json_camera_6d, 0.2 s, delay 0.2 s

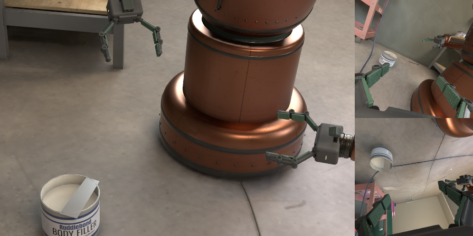R -123 -173 1695, 21 95 -22, 94 -14 30, 138. L 256 45 1605, -94 -15 30, 31 -74 60, 138. Camera 1271, 7 -83 -56
{"right": {"position": [-0.123, -0.173, 1.695], "rotation": [-0.253, 0.274, 0.928, 0.945, -0.137, 0.298], "gripper": 0.138}, "left": {"position": [0.256, 0.045, 1.605], "rotation": [-0.134, -0.658, -0.741, 0.311, -0.738, 0.599], "gripper": 0.138}}

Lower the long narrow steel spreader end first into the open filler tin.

{"right": {"position": [-0.126, -0.140, 1.716], "rotation": [-0.256, 0.279, 0.925, 0.944, -0.132, 0.301], "gripper": 0.138}, "left": {"position": [0.254, 0.076, 1.624], "rotation": [-0.132, -0.661, -0.738, 0.311, -0.735, 0.603], "gripper": 0.138}}
